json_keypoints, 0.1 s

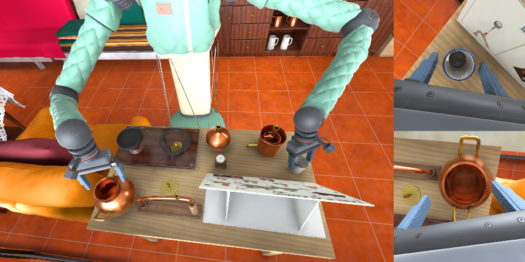R 797 -225 159, 32 8 -95, 24 -97 0, 110. L 680 492 57, 29 13 -95, 41 -91 0, 74. Camera 1022 148 762, -58 -8 -81, -3 100 -8
{"right": {"points": [758.5, -234.4, 272.0, 781.1, -162.0, 158.5, 812.1, -288.3, 158.6]}, "left": {"points": [644.8, 476.0, 170.3, 698.7, 448.7, 56.5, 660.5, 534.5, 56.6]}}

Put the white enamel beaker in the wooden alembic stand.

{"right": {"points": [758.1, -234.6, 272.2, 780.8, -162.2, 158.8, 811.6, -288.5, 158.8]}, "left": {"points": [647.5, 477.1, 161.3, 701.6, 449.9, 47.5, 663.4, 535.7, 47.6]}}
